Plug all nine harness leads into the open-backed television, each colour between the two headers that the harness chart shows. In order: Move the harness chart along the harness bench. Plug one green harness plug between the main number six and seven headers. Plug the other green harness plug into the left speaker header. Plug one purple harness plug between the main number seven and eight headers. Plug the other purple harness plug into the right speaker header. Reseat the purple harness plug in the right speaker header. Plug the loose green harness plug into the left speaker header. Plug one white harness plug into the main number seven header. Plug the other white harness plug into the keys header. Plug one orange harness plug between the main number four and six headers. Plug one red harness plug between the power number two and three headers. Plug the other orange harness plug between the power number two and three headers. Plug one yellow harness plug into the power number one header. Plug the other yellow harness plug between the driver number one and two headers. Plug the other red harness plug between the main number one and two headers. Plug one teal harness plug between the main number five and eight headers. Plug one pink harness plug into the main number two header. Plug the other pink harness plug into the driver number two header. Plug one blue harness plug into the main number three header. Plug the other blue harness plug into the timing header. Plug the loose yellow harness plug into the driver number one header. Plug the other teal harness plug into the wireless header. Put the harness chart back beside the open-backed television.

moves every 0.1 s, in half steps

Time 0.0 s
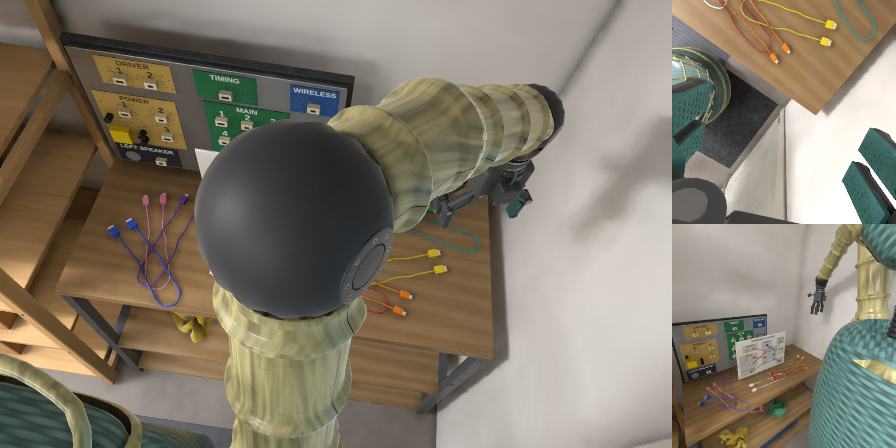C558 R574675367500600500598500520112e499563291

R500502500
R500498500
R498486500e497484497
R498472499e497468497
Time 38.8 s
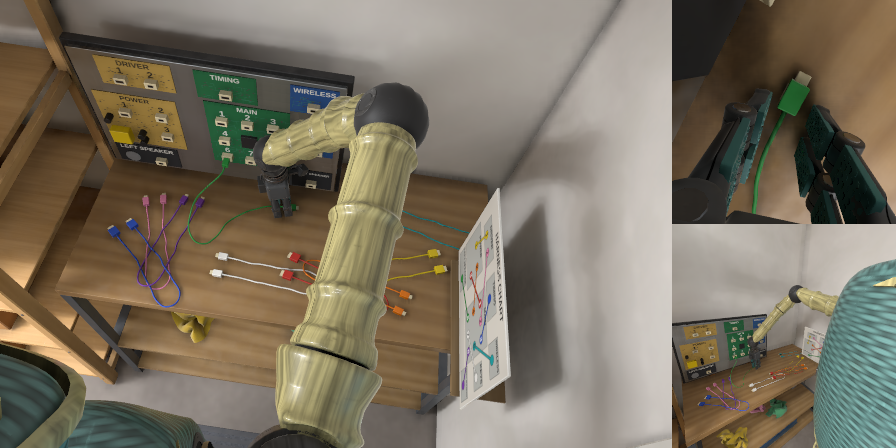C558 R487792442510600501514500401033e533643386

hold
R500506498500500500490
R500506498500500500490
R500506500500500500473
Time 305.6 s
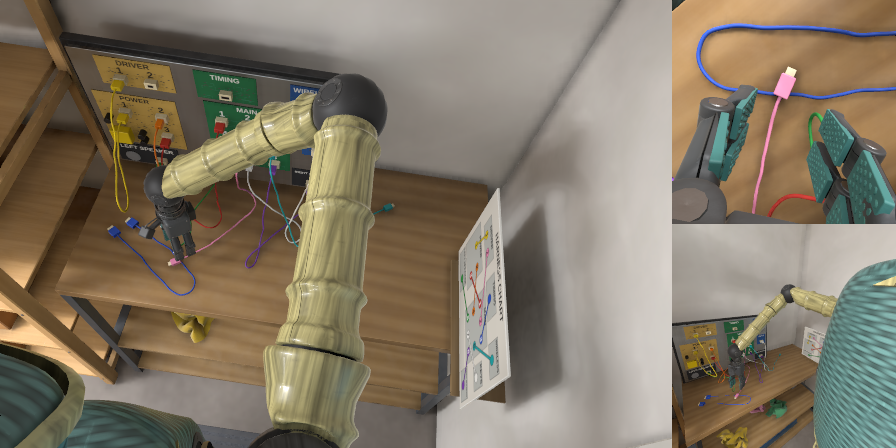C558 R425779402495600496447501585055e517643389

hold
hold
hold
hold
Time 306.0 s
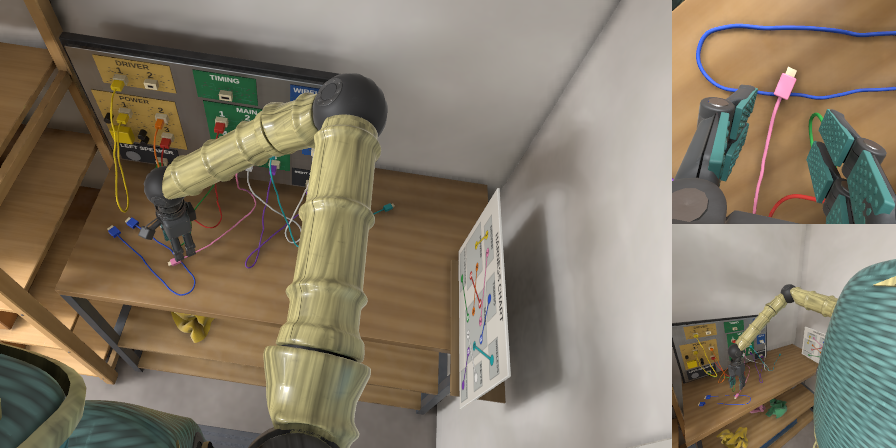C558 R425778402494600496448500585055e517642389

R500502500
R502502501
hold
hold
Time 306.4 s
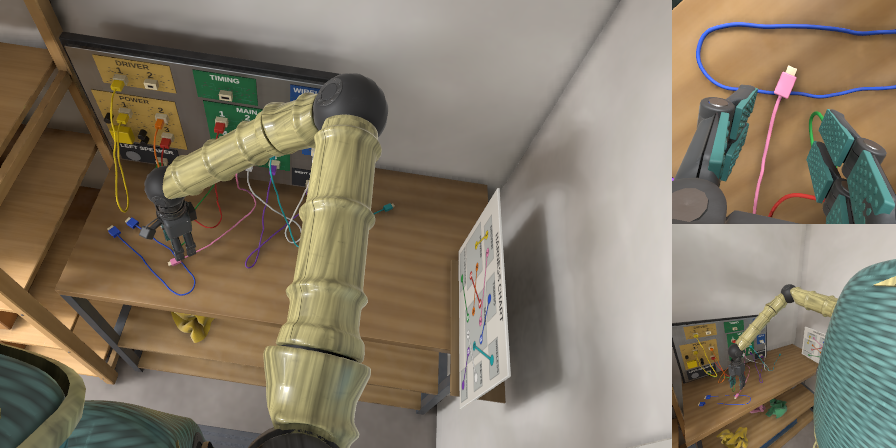C558 R425778402494600496448500585055e517642389

hold
R498524492506508490475
R499546486510514483500e438498507
R497550486509512486500e442506506
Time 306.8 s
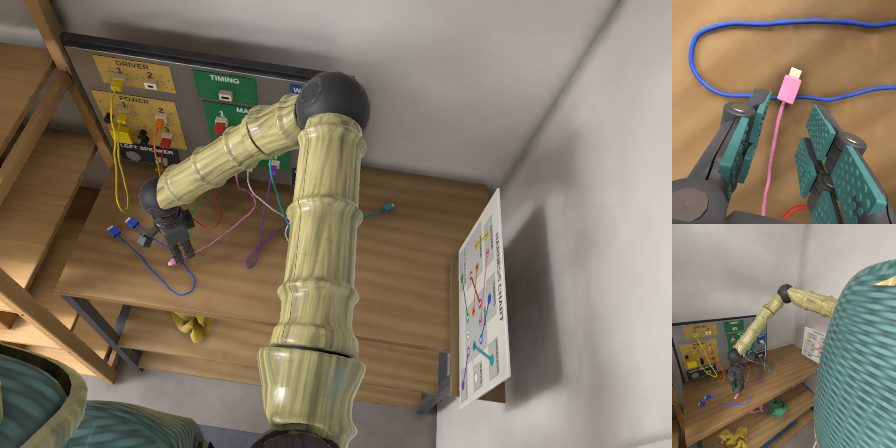C558 R425784401501600501453500588030e510643390

R500540492506508490500e460508503
R503532497503504495500e482510502
R504526501501502498500e492512502
R502516501
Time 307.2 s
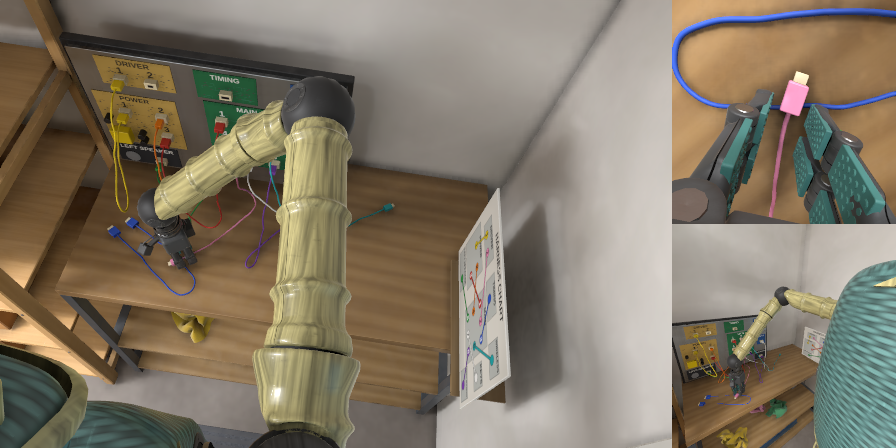C558 R426791400505600502456500590030e505646390

hold
hold
R500502500500500500470
hold
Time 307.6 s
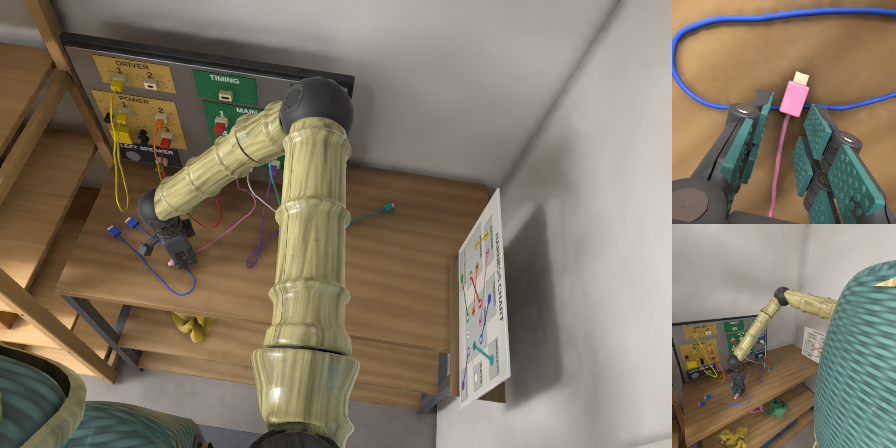C558 R426791400505600503456500590024e505646390

hold
hold
hold
hold
hold
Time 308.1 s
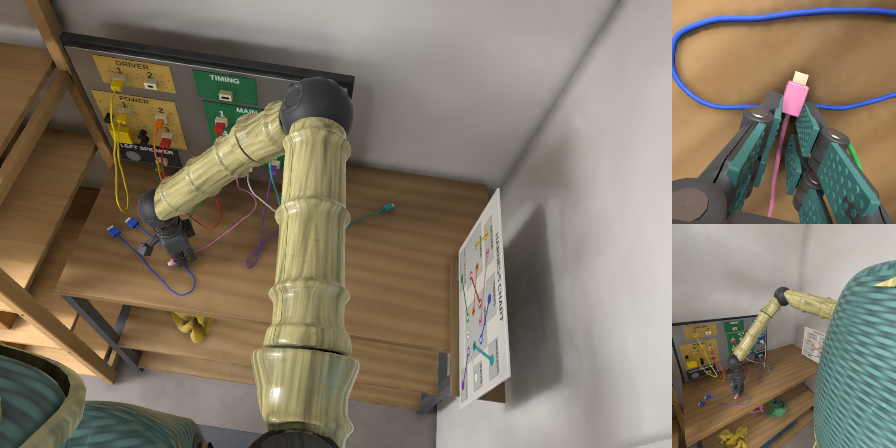C558 R426791400505600502456500590015e505647390

R500486498
R500466498
R498442500502510500500e521454493
R498424500502522501500
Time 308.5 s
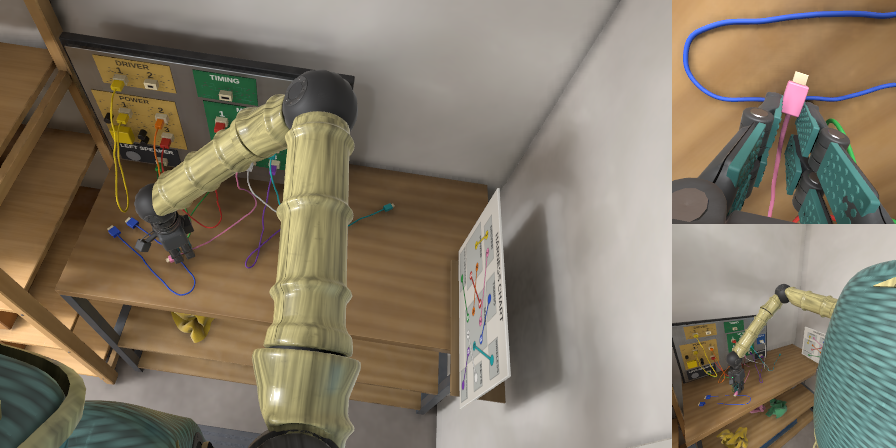C558 R426786400505600503457500590015e506641390

R496410501503542503500
R492400502505560503500e518420481
R487396507505570503500e518422479
R485398516505572503500e515426478
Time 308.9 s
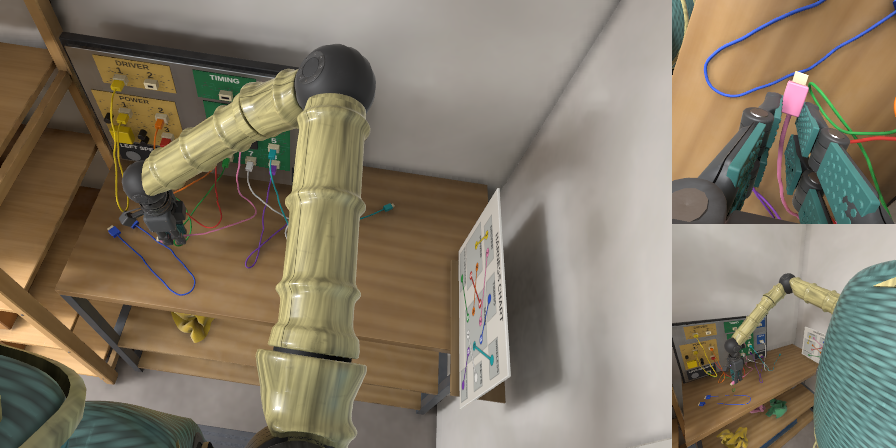C558 R424763401504600505498495600015e511626386

R484400528505574505500e509430477
R480404538505574505500e505436478
R476408545505572505500e499444480
R475410549506572507500e495446479
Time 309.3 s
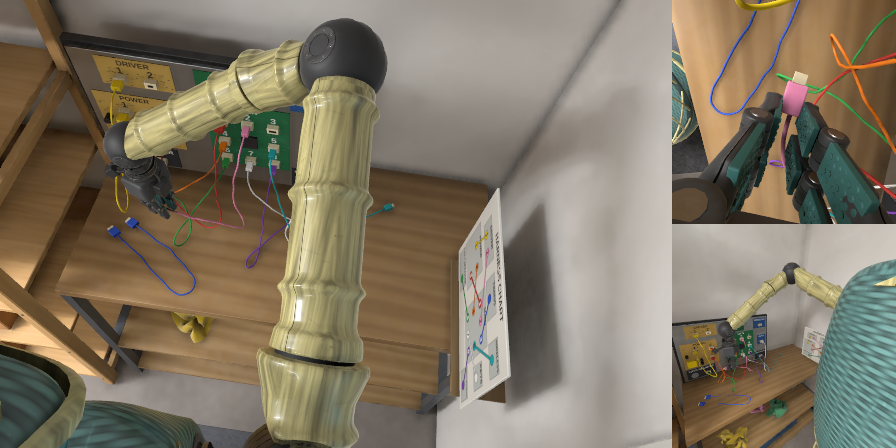C558 R420741409503600507551492586015e511613382

R475410549506572507500e491446478
R475408551506574509500e486444477
R475410551506572509500e484446475
R473408552506572509500e480450476
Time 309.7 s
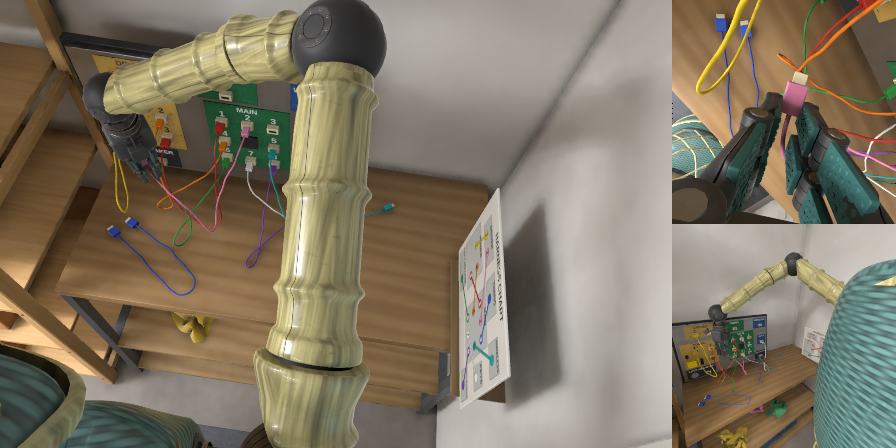C558 R415721420502599510588494546015e509602377

R473410552506572509500e477452475
R475414551504570509500e474456477
R482432556504558507500e476470485
R491452564503542505500e480488494
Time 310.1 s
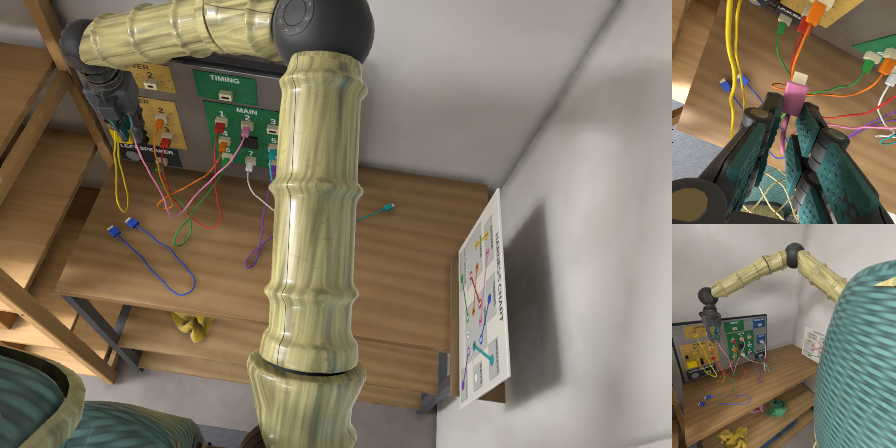C558 R410703431502599512600499498015e504593373

R501484572503524503500e485512508
R507508572
R508522558
R505526538
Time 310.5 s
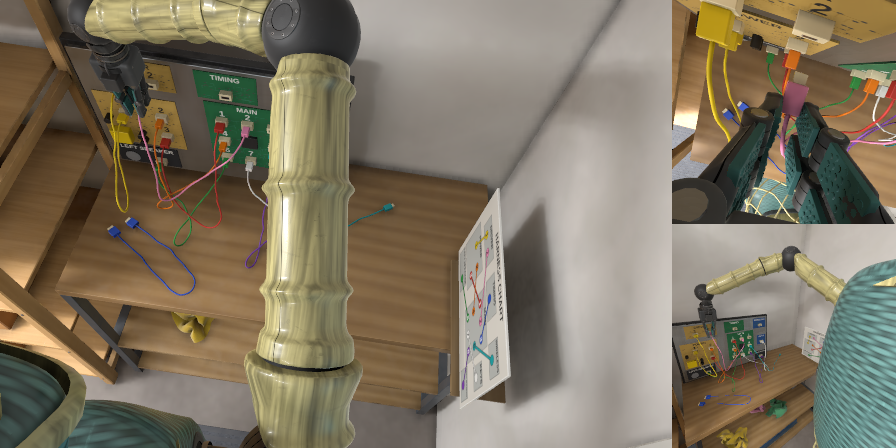C558 R410701445502599512599500487015e500598376

R502518518
hold
R500502498500500500500
R500502498
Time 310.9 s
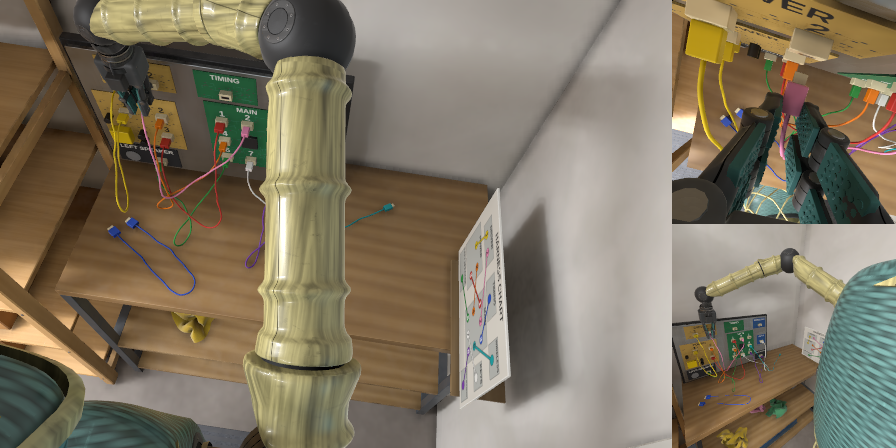C558 R411704448501599513599500487015e500600377

hold
hold
hold
hold
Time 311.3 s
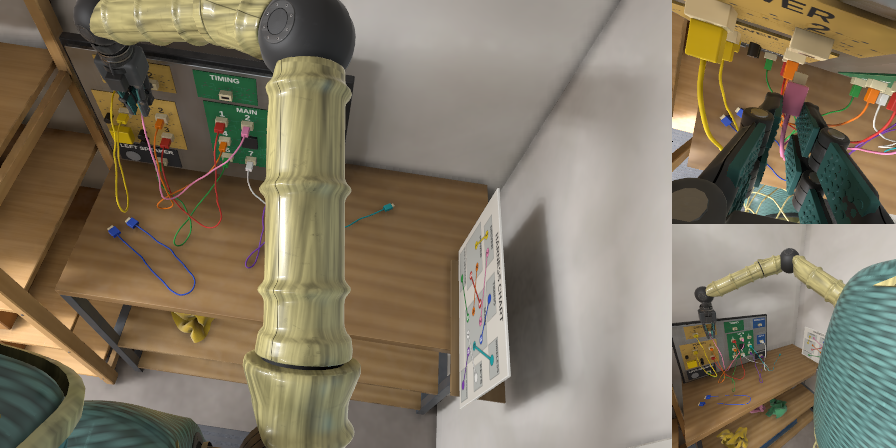C558 R411704448502599513599500487015e500600377

hold
hold
hold
hold
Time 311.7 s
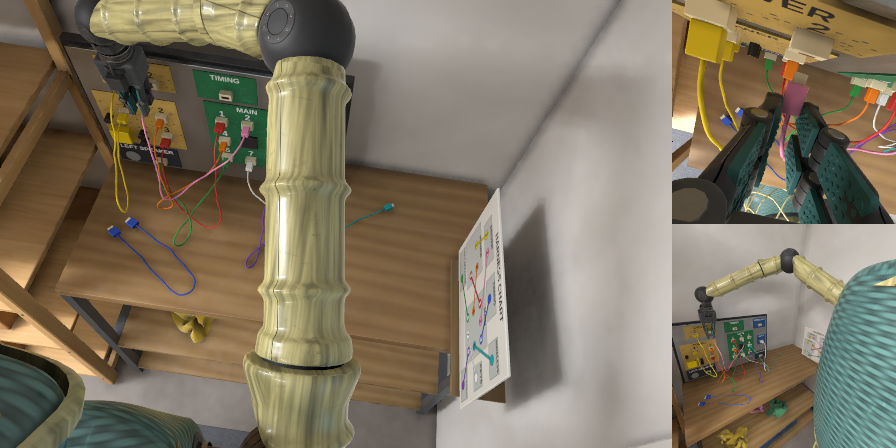C558 R411704448502599513599500487015e500600377

hold
R502500508
R501498514502500500500
R501500514
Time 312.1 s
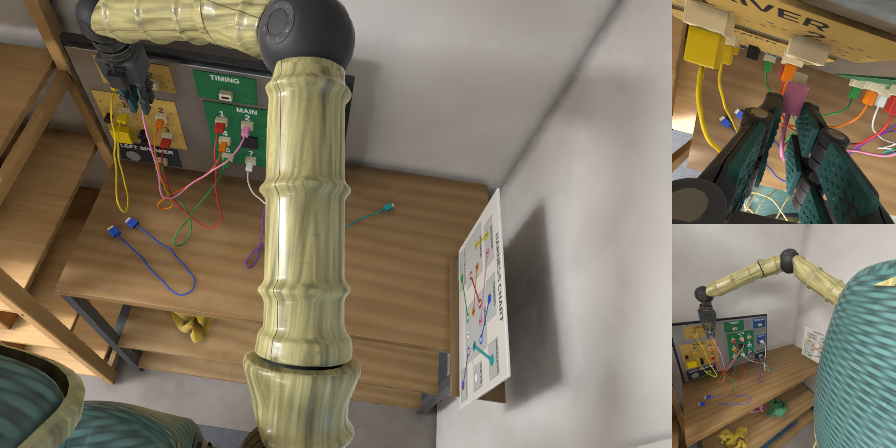C558 R411704450502599513599500487015e499601377

R500504510
R499506506
R499506506
R501504504
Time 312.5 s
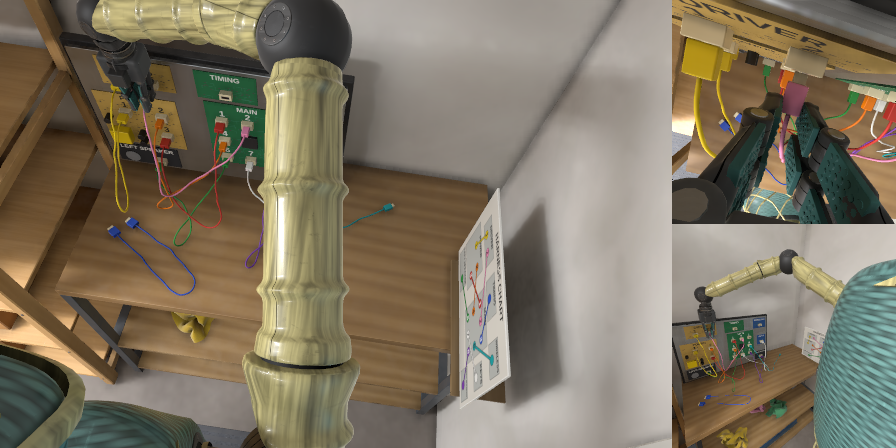C558 R411705452502599514599500487015e499602377

R503502503
R500502502
R497502503e500504502
R499502504
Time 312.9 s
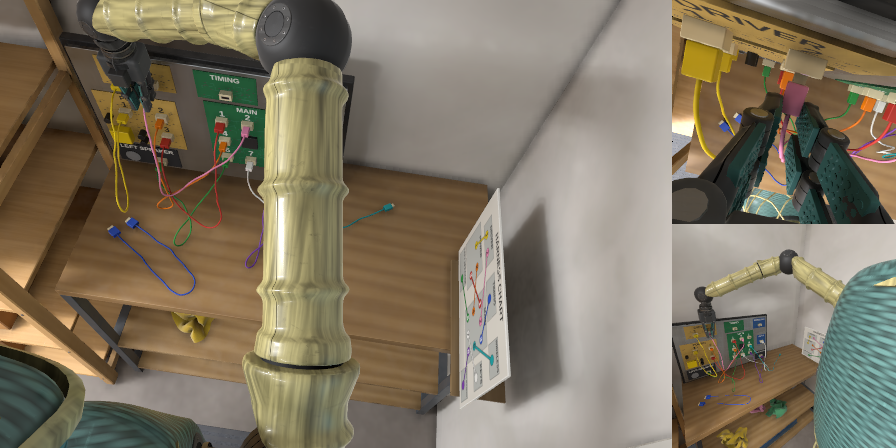C558 R411705452502599514599500487015e499602378

R501502506
R502500510
R501500514502500500500
R502502516
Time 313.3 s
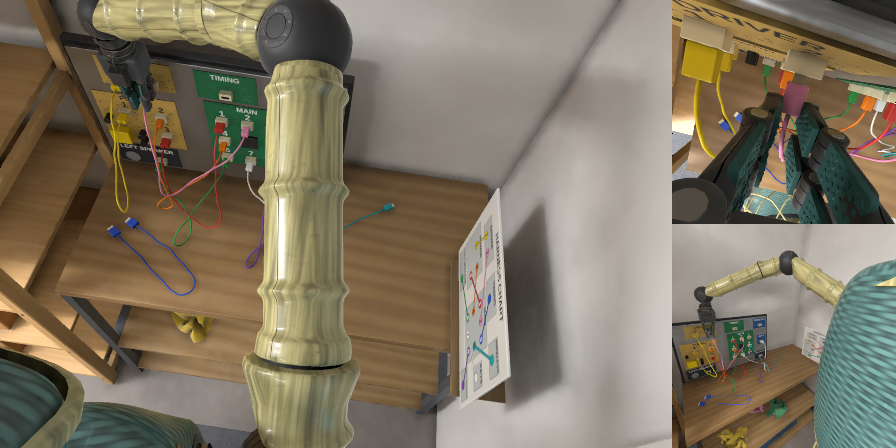C558 R411704452502599513599500487015e499603378

R502504518
R502504516504500499500
R503502514
hold
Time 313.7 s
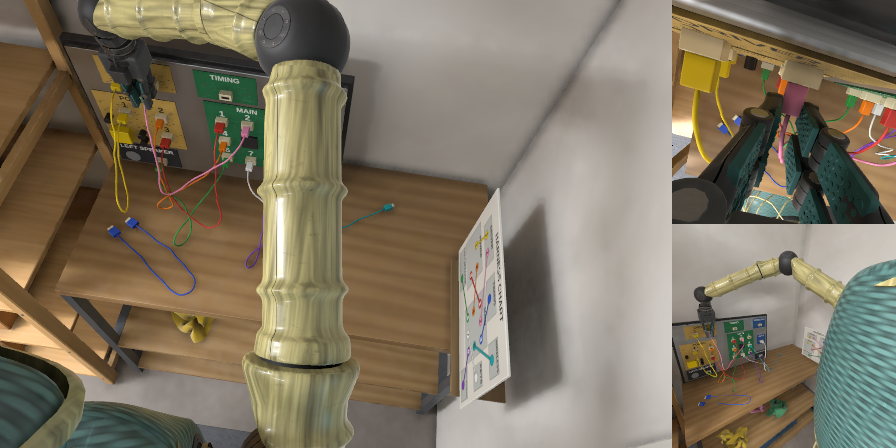C558 R411705454502599513599500487015e498603378

hold
hold
R500502502
R500502498
hold
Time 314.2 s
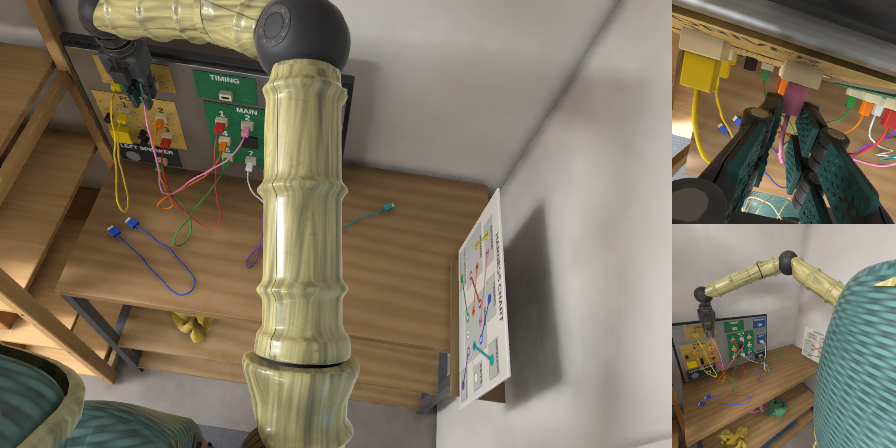C558 R412705454502599514599500487015e498603378

hold
hold
R500500500500502500512
hold
hold
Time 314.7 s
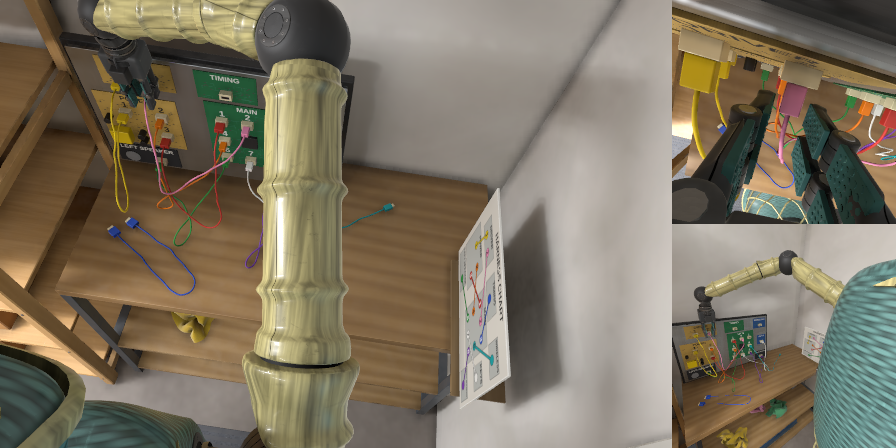C558 R412704454502599514599500486027e498602378

hold
hold
R498494492
R498484482
R496476466
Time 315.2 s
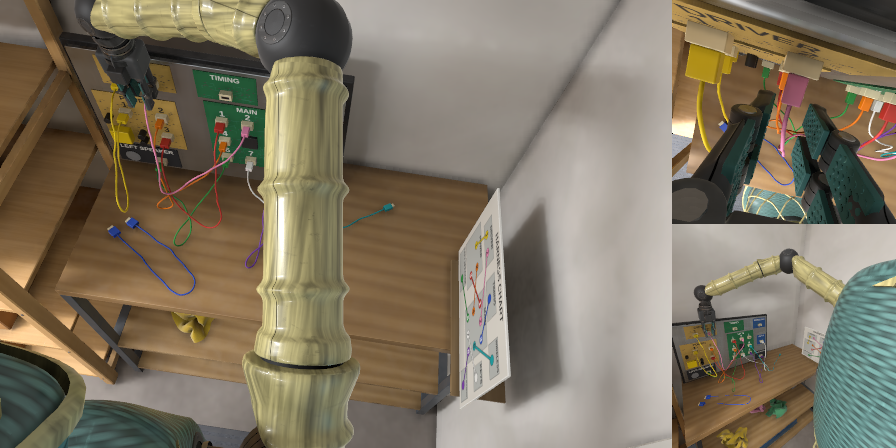C558 R411702451502599514599500486027e499601377

R492474450e514466482
R488480425500498500500e517458475
R482490406500496500504e510454473
R464508408498486499500e492472483
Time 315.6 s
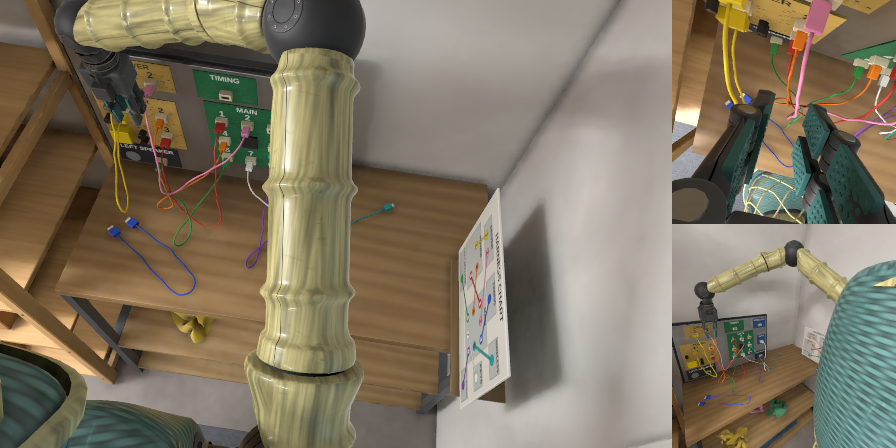C558 R408698434502599515599500489031e501592372

R446530429495474497507e476502502
R453568458493464497500e476534520
R473598482493460497504e485554530
R487612491496458499500e490566535
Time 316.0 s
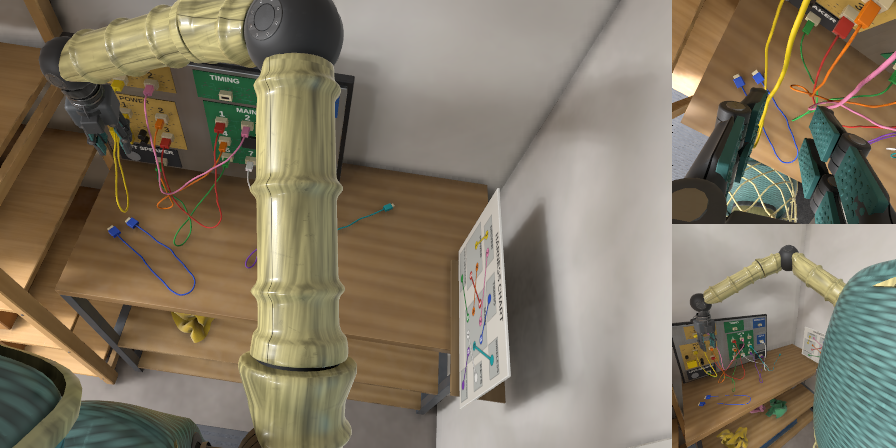C558 R400714426501599511599498516039e496598375

R492614492496458501505e492570535
R489614490496458499500e491574533
R488614493498458499503e489574529
R488614493498458500500e488574528
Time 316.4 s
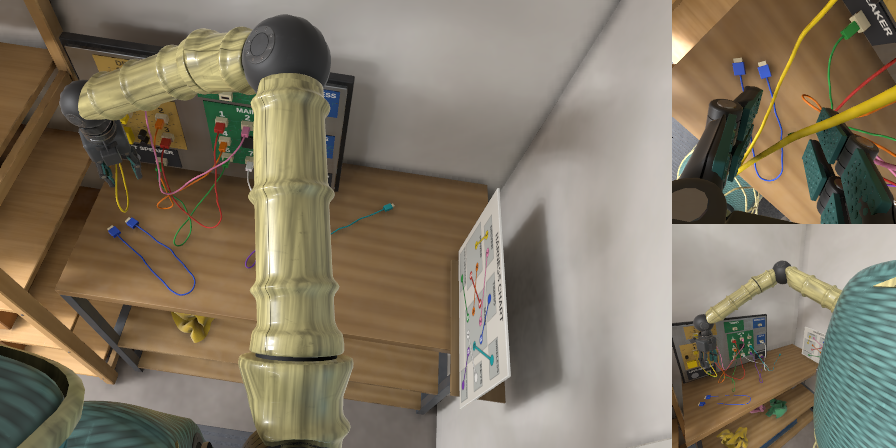C558 R398735424498600509590498543047e493614383

R490616492498458500505e488578526
R487614491498458500500e487578522
R487614491498460500500e486578518
R487612491499464502503e487578515
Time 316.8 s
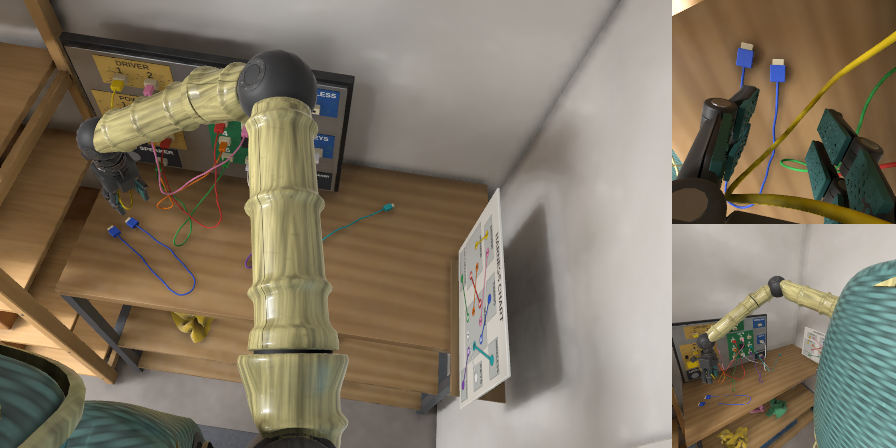C558 R395763422496600505571499571055e490633388

R490606492499470502500e484574512
R490582494500480502500e483552506
R490554494e482530502
R495528495e490510500
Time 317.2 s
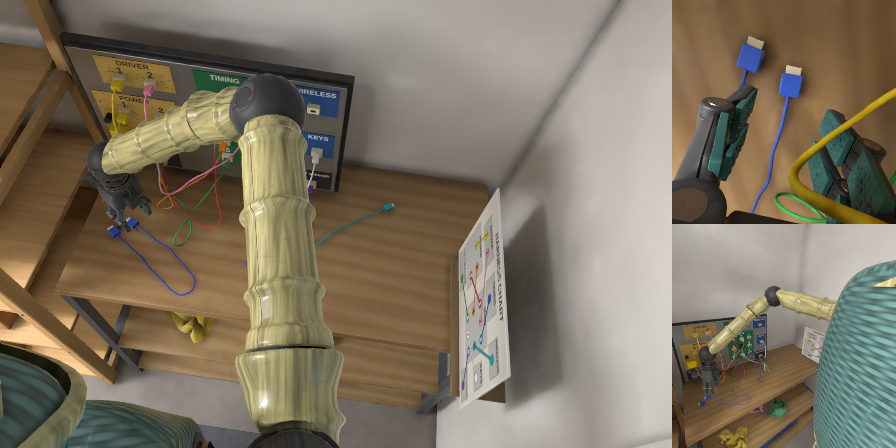C558 R393777421494600504561500579056e486646390

R500510498e498500500
Re504498501
hold
hold
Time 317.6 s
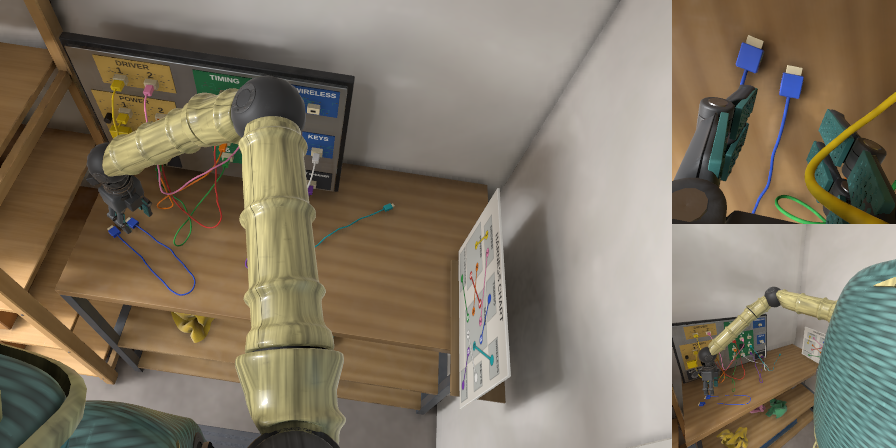C558 R393779421494600504562500579056e486647390

hold
R500522502500494498479
R501540504500488498500
R501548504500488498500
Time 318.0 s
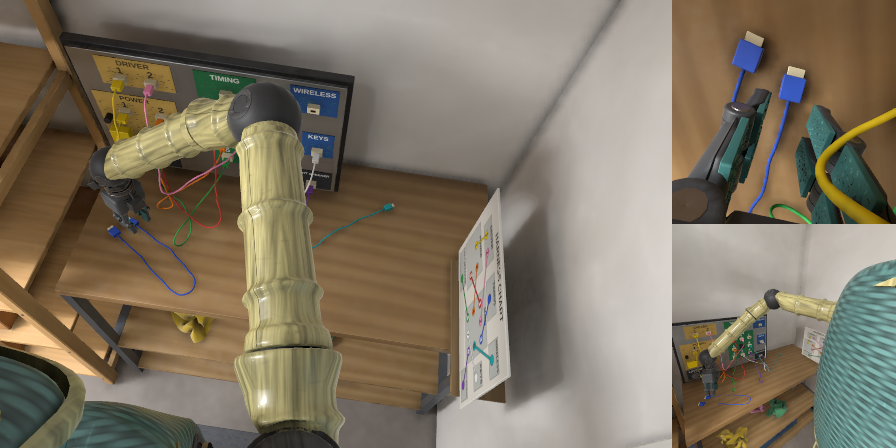C558 R393784422495600504557500582035e484650390

R501544504500488498500
R502536500
R500528500e502522501
R500524498e504518501
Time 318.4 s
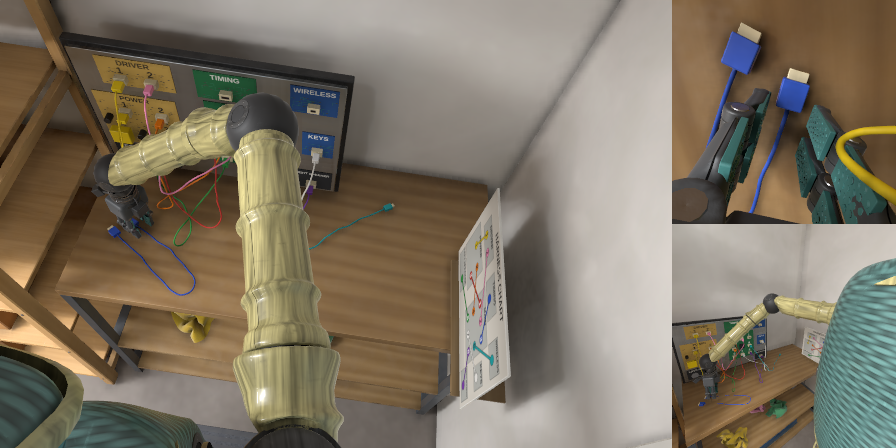C558 R393790422496600503554500584035e483656390

R500524498e497510503
R500518498
hold
hold
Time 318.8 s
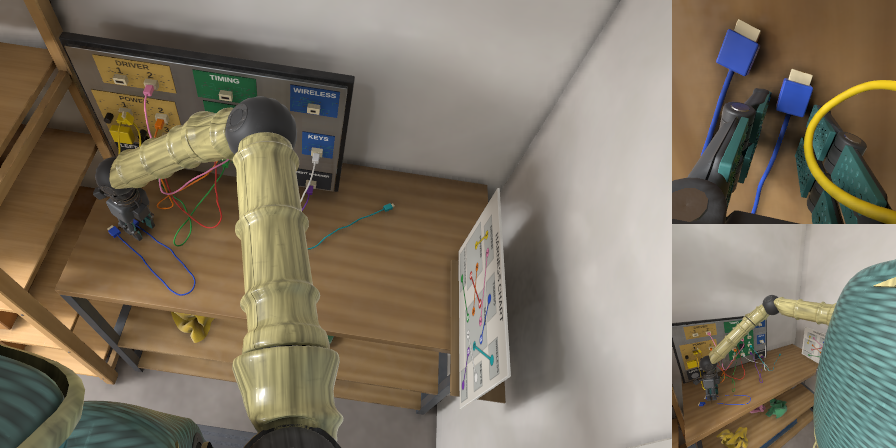C558 R393792422496600503554500584034e482658390

R500502500500498500466
hold
R500502500500500500500
hold
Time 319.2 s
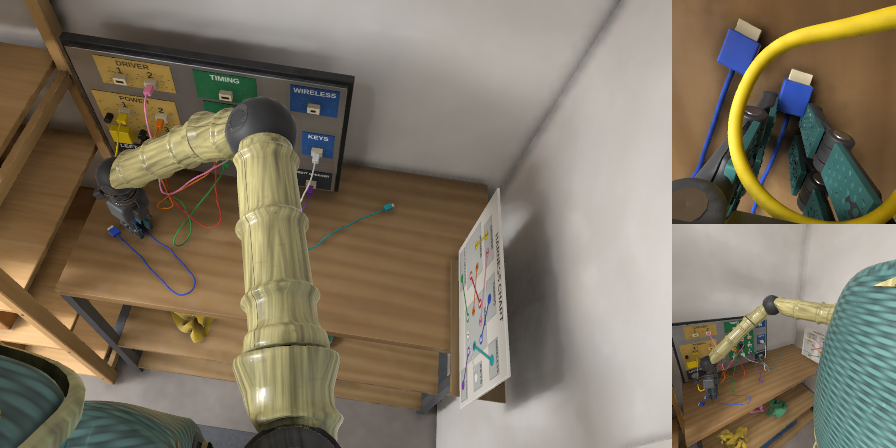C558 R393793422496600503553500585021e482658390

hold
hold
hold
hold
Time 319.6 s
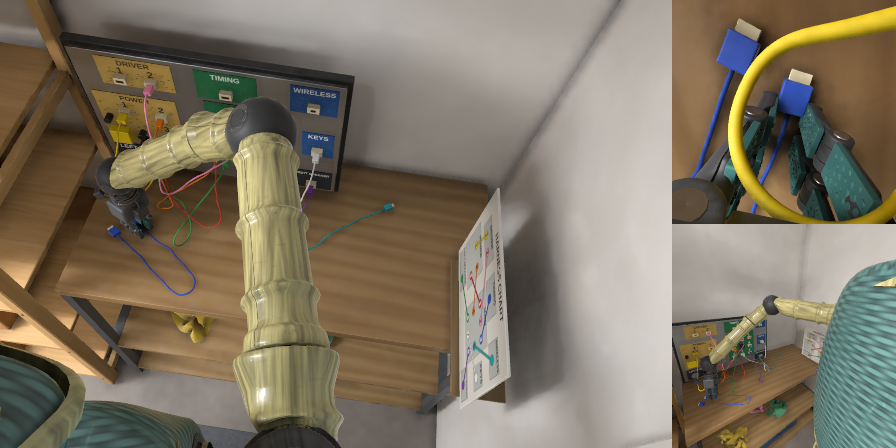C558 R393793422496600503553500585021e482658390

hold
R500486500
R501466494500502500500
R503442470500508500500
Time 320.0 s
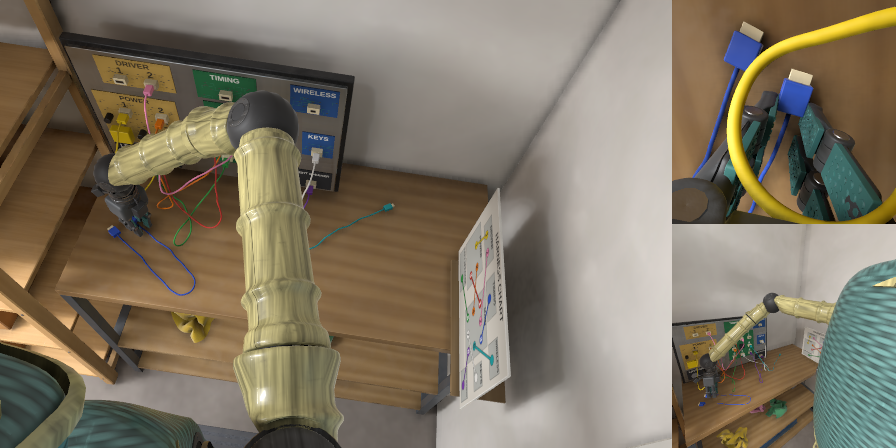C558 R394788421496600503554500584021e483655390

R509426444500516500500e519414495
R513418427500522498500e520404491
R518418420498526499500e522402487
R527420422498528499500e527402483
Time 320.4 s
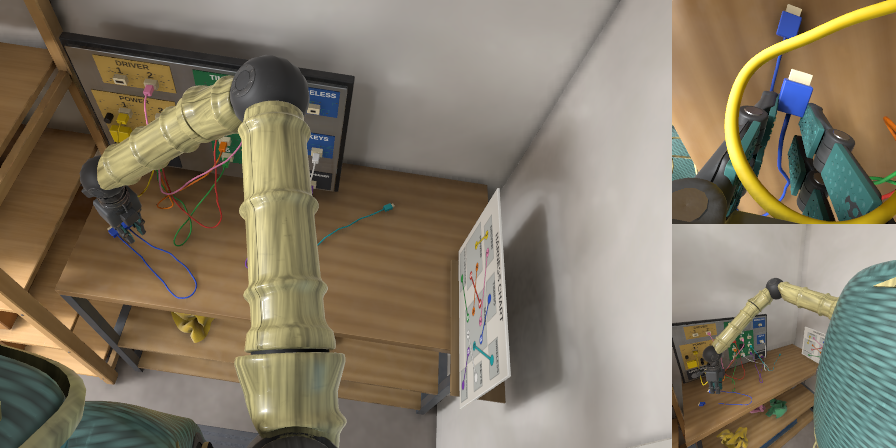C558 R397770405496600505568499574021e487636388

R539424429498528499500e537406481
R556432441498526499500e546414479
R573436452498526499500e562418477
R588442465498526500500e580426475
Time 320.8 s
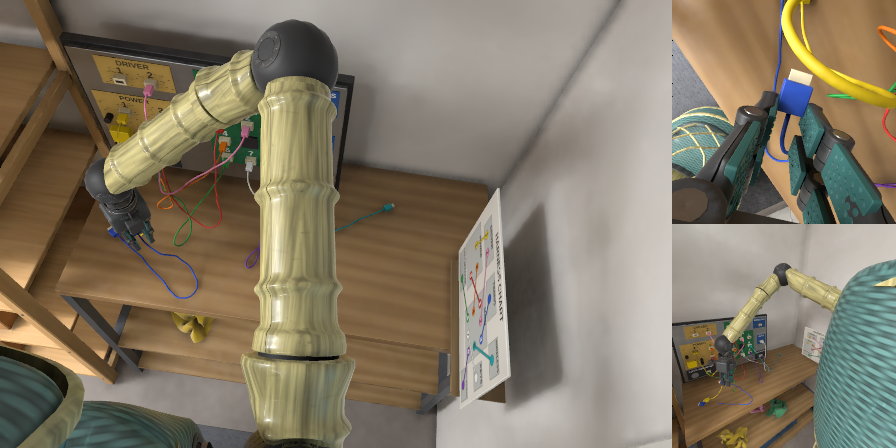C558 R408756394497600505579499561021e496617384

R601446474498528500500e590430470
R606448477498528499500e597436467
R608448478500528498500e597438460
R610448480500528498500e604440455
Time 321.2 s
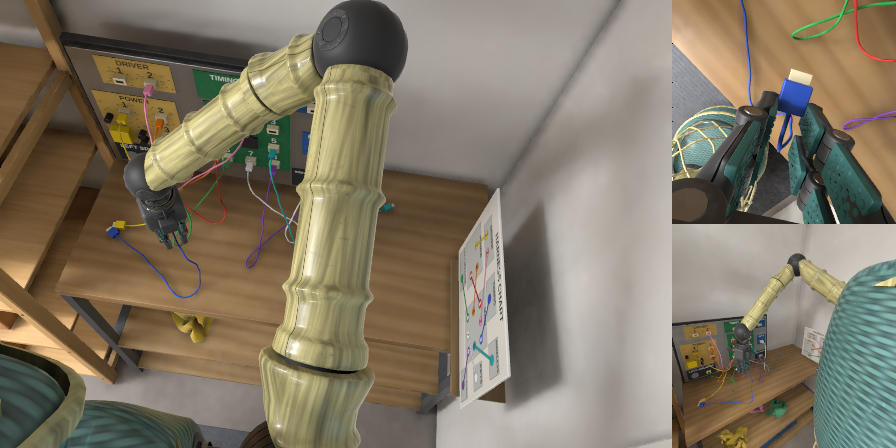C558 R430744389497600506590500543021e516603377

R609450482500526498500e605448450
R603452494500526498500e601456449
R596456508500528498500e597466448
R587460527500528498500e587476453
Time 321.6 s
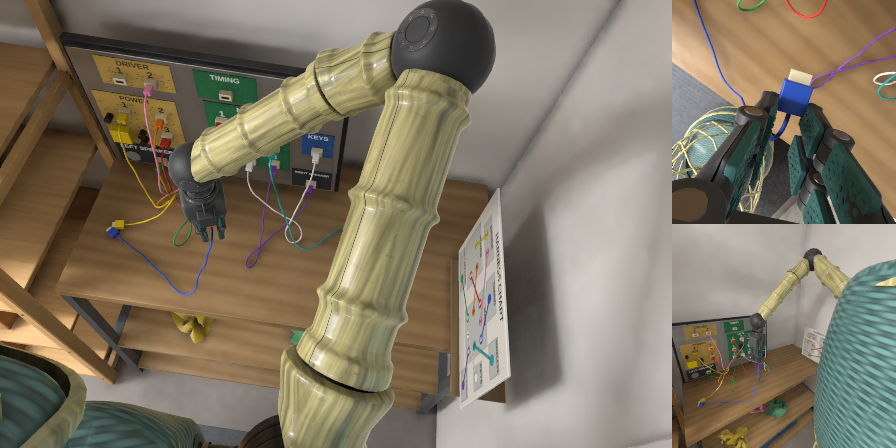C558 R455732389499600506598500522021e538594367

R577466547500526498500e577486459
R566470571500526500500e562496469
R560474589500528500500e546502479
R553476601502528500500e532508488
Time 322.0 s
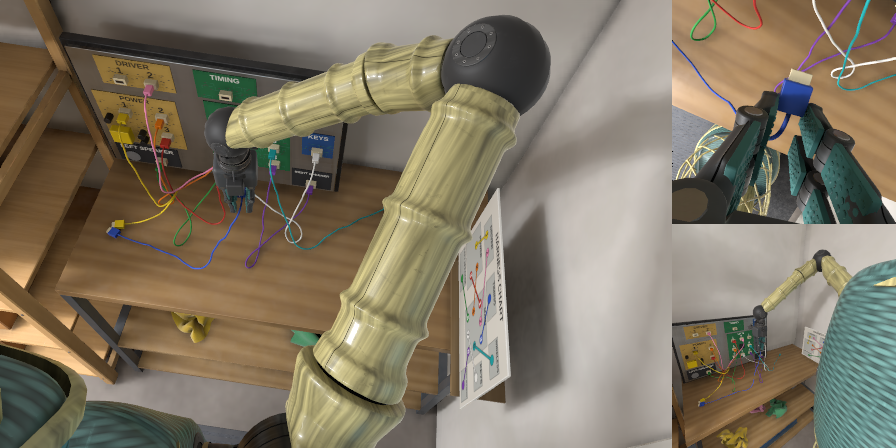C558 R469725405500600506600500502021e552593360

R546478608502526500500e521512495
R539484606502522500500e509516504
R532492601502516500500e501518512
R524502593502510500500e492522518
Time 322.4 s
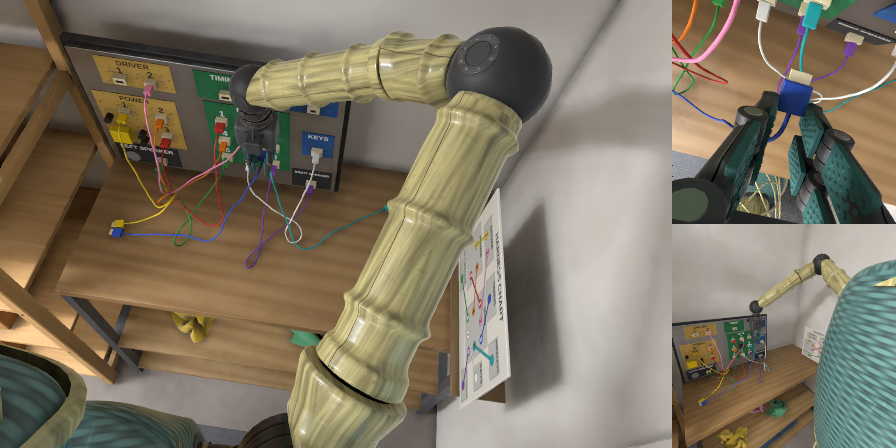C558 R477722428501600506599500487021e555598361

R516512583e487526522
R509522564e485526522
R503528540e488520517
R500520518e494510510
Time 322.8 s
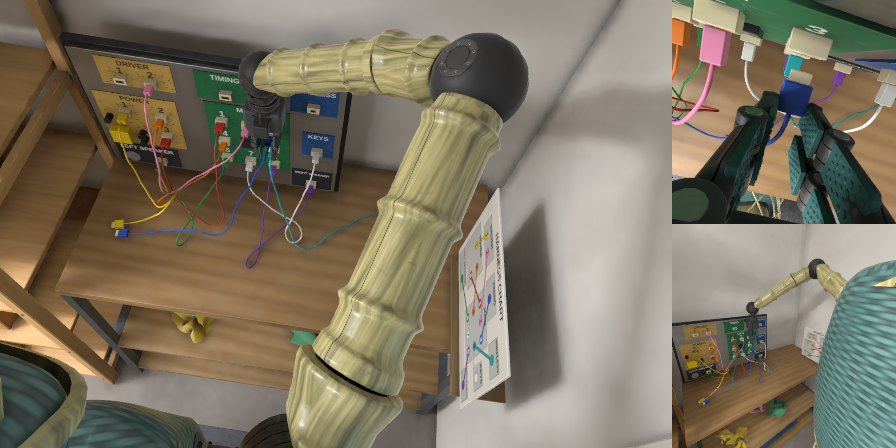C558 R479727440501600506599500486021e552604366

hold
hold
hold
hold
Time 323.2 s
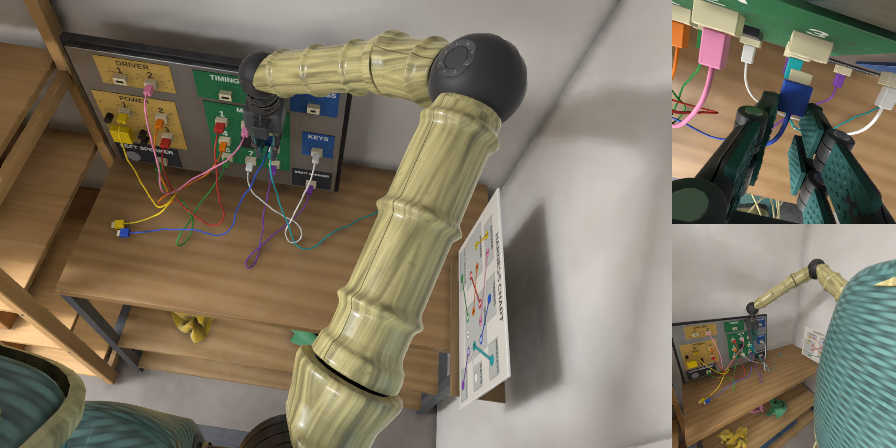C558 R479727440501600507599500486021e552604367

hold
R501498504
R500496508502498500500
R500500508
